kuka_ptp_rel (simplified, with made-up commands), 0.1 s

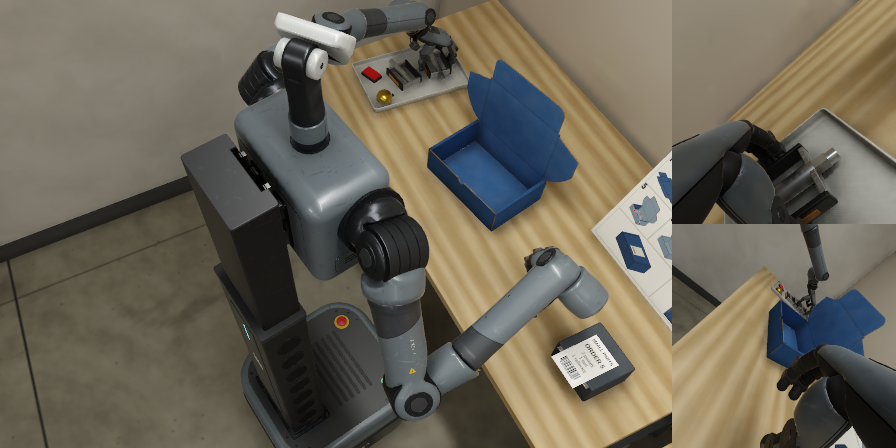R joints -17 29 20 131 73 -91 -60, 393 -322 951, 16 3 -99, 36 93 9, 50, tips 17 14 124, 27 80 125, 6 80 125, -16 80 121. L joints 56 45 -67 33 111 -35 -37, 709 420 825, -1 -2 -100, -95 31 0, 67, tips 16 -2 124, 27 -85 125, 6 -86 125, -14 -43 56. Torso joints 726. Base. Camera -283 -660 2219, 27 47 -84, 83 -55 -5

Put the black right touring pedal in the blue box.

R: PTP_REL {A1 0.08, A2 0.01, A3 -0.05, A4 -0.25, A5 -0.01, A6 0.04, A7 -0.12}
R: GRIP(50.5)
L: PTP_REL {A1 1.58, A2 3.31, A3 -3.14, A4 5.07, A5 -0.13, A6 0.91, A7 3.70}
L: GRIP(52.7)
